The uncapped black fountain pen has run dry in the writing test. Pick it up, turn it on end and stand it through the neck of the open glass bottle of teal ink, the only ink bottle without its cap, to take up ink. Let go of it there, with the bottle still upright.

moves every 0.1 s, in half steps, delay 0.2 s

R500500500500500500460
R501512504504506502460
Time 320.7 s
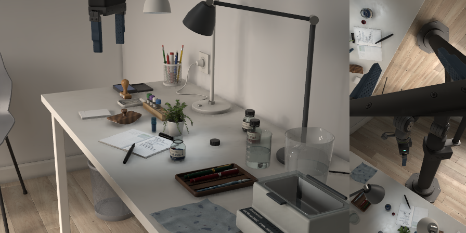C518 R459560576500600500466500406110

R501532510508518503460
R501552516512526508500
R502562520515532508460
R505564523517534509470
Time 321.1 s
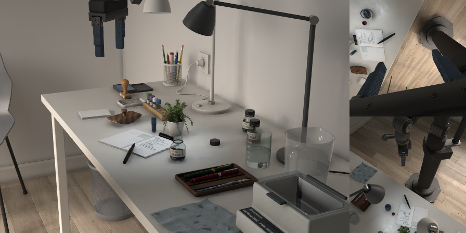C518 R459565577499600504458503409078

R502564523517534509500
R505566523517534509500
R502564523517534509500
R503566524518534508500
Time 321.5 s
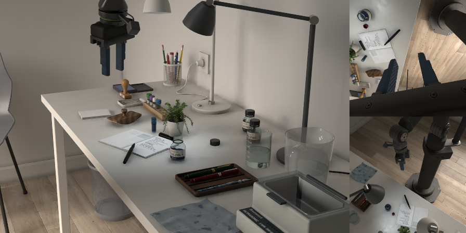C518 R460577582495599515439509421040

R503564524518534508500
R505564523518534511500
R503564524518534511500
R503566524518536511500
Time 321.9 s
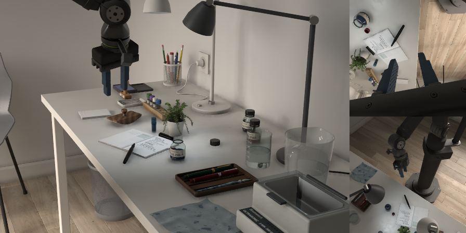C518 R461592587494595531419514443040

R505562526517534509500
R505564526517534509500
R503562524517534509500
R505562523517534509500
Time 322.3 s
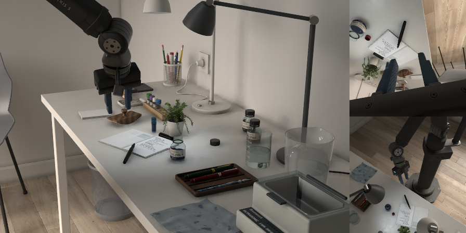C518 R462606593497590544406512468040

R506564524518534511500
R506564524518534511500
R506564524518534511500
R506556521517530509500
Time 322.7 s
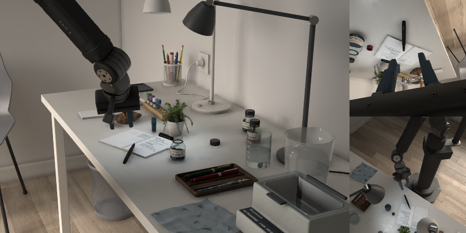C518 R463620598503583556400507494040

R508548517512526508500
R504530510508518503500
R501514504504508502500
hold
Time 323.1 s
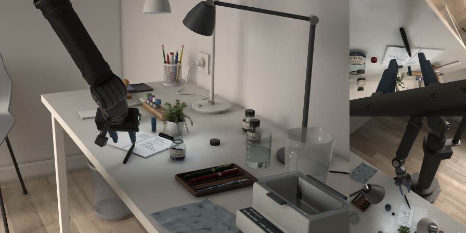C518 R465632602510577563401501515040

hold
R501504501
R501520507
R502538514
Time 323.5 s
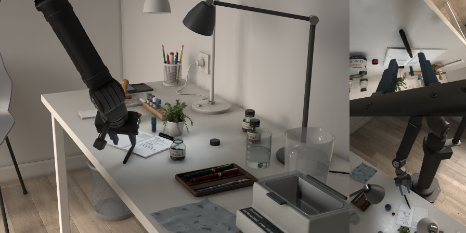C518 R465632602511577563401500517040

R502548517
R502550517
R501538513
R501524507
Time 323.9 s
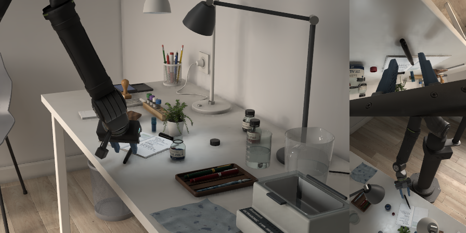C518 R465641605511577563401500517040

R501510504
hold
hold
hold
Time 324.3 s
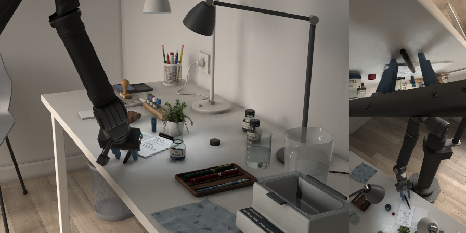C518 R466645607511577563401500517040

R500500500500500500460
hold
hold
hold
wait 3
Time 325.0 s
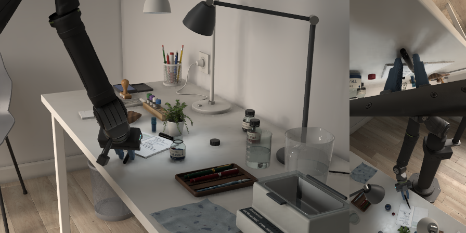C518 R466645607511577563401500517011

hold
R500488500497498500500
R501470499492492497500
R503456500486486491500
R503452500479480489500
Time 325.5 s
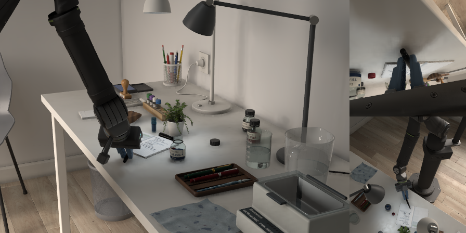C518 R466643607510578562401501516010

R506450500475474488500
R510456499474474486500
R513462499472476485500
R516464499471476483500
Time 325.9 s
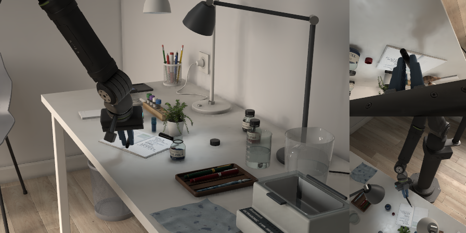C518 R466634607508585553400509502010

R516468499471478483500
R518468499472478482500
R521472499472480482500
R524474499470480482500
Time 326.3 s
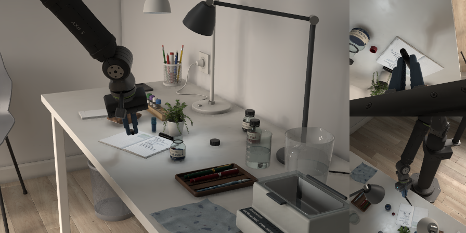C518 R470626607512593533404519479010

R524476499470482482500
R527476500471482481500
R528476501468484480500
R530476500468486480500
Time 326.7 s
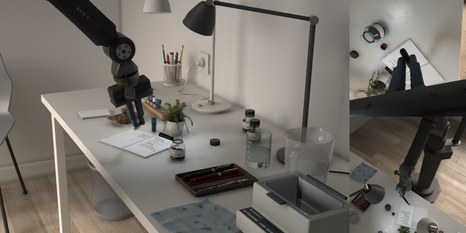C518 R475620607521597515411525461010

R530476500468486480500
R534476501468486480500
R537478501468488480500
R538476500465490480500
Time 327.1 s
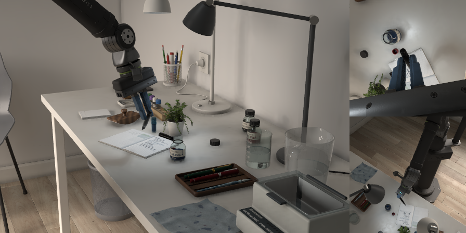C518 R481615607532595498419526447010

R534478501468492483500
R528480501472494485500
R520488501482496489500
R510494499
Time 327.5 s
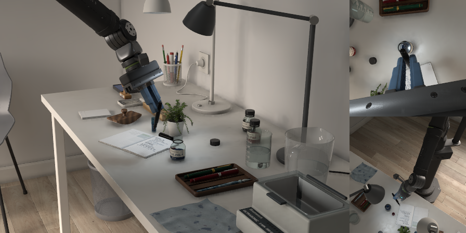C518 R488611607545587479427522436010

R503498500499498499500
hold
hold
R508494500492500497500
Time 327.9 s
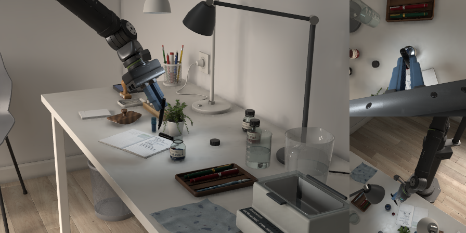C518 R491609607550582473429520432010

R520488501482498492500
R528484501473496489500
R531482501471496486500
R531482501468498486500
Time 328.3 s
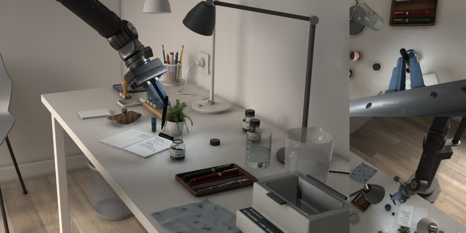C518 R494607607553578466431516430010

R530486500469498488500
R524492499469500490500
R518500499472500491500
R508516500483500494500
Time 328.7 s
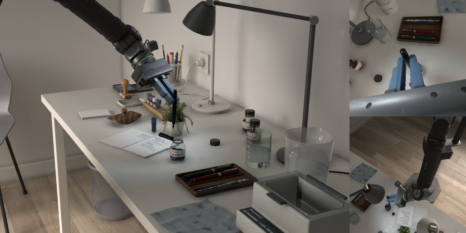C518 R500604607560564451433506426010

R503530500
R500544500
R500554500
R500558500
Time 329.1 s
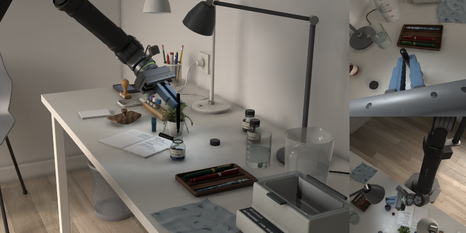C518 R502608607562556445433500426010

R500556500
R500546500
R500534500
R500518500
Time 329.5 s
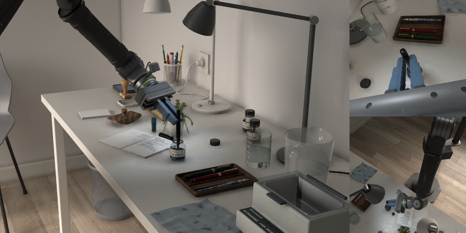C518 R502620607561556445433500426010

R500510500
hold
hold
hold
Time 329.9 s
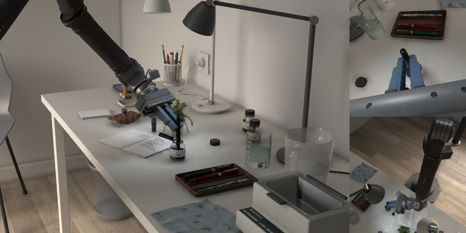C518 R502624607561556445433500426010

R500500500500500500540
hold
hold
hold
hold
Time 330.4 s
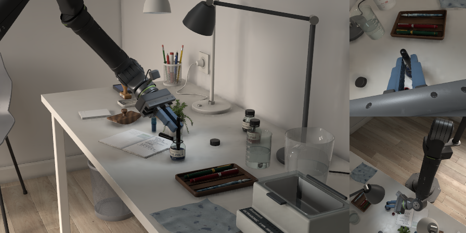C518 R502624607561556445433500426025

hold
R494486505
R485464514
R475438520
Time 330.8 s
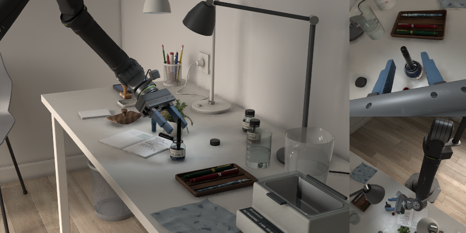C518 R502624607561556445433500426050

R468418527
R464408531
R464412531
R474438522
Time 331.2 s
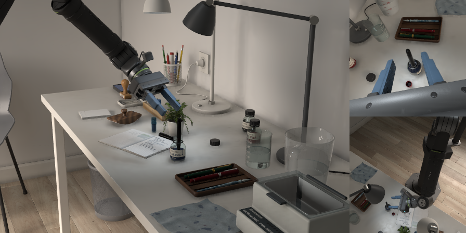C518 R496609612562556445433500426050

R488472511
hold
hold
R501500499
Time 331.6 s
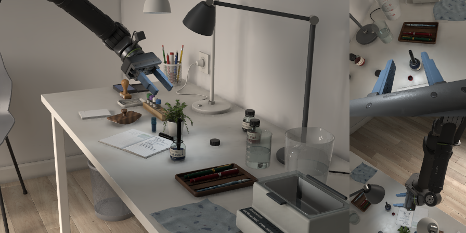C518 R492599616562557445433500426050

hold
hold
hold
hold
hold
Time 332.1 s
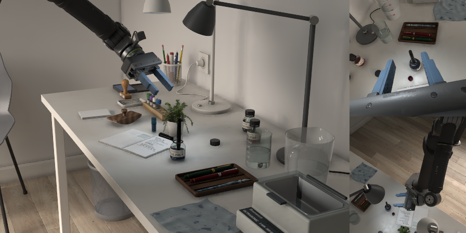C518 R492599616561556445433500426050

hold
hold
hold
hold
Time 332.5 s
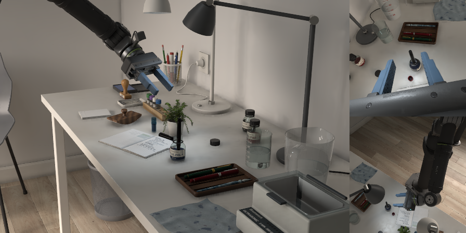C518 R492599616561556445433500426050

hold
hold
hold
hold
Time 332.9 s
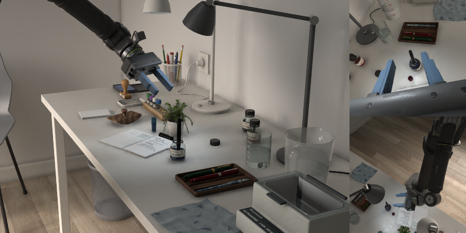C518 R492599616561556445433500426050

done
